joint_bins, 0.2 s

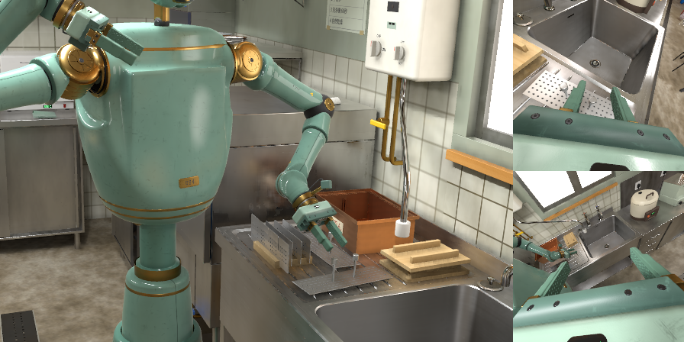R joints 36 75 18 132 -89 92 -22, 313 -255 1518, 51 70 -51, 79 -61 -4, 110. L joints 15 67 -76 118 -17 -65 -54, 349 320 1011, 82 3 -57, 5 -100 2, 46. Torso joints 565. Base. Camera 1472 -931 1656, -73 63 -26, 64 76 4

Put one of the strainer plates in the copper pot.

128 128 128 128 128 128 128 255 127 125 128 121 123 132 130 106 128 128 128 128
